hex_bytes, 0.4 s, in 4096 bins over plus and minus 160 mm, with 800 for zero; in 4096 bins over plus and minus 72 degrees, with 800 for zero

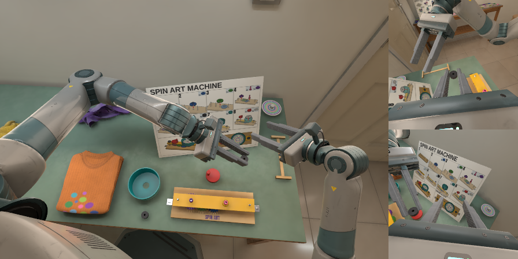R 220 625 359, -49 57 66, 80 0 60, 62. L 147 637 269, 80 56 -21, -25 -1 -97, 24. Base. Camera 832, -1 86 51, 100 2 0

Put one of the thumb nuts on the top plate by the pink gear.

7FD8017FC8008008008456FAB1EB5274C7F987CFFF800800800
